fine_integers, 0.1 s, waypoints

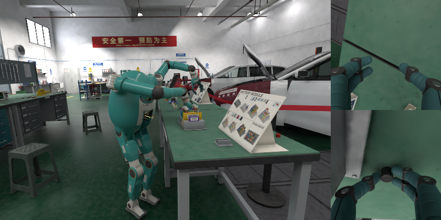R 398 249 21, 16 34 -93, -90 44 0, 19, tips 0 -18 145, 12 18 146, -12 18 147. L 308 554 201, 21 24 -95, -47 -83 -31, 50, tips 0 34 145, 12 -33 147, -12 -32 147. Base. Camera 1101 -1073 378, -58 79 -19, 81 59 -3
39765,24940,2126,-14767,23806,2933,1921,0,-1822,14549,1151,1823,14638,-1151,1794,14671,30813,55444,20126,-27498,7443,-2017,4988,0,3417,14547,1151,-3315,14681,-1151,-3248,14709,0,0,0

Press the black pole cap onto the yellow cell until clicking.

39765,24940,3126,-14657,23878,2879,20,0,-22,13748,1151,423,14138,-1152,394,14171,30793,55458,20169,-27495,7530,-2020,4975,0,3408,14567,1152,-3248,14701,-1151,-3282,14714,5,-11,4
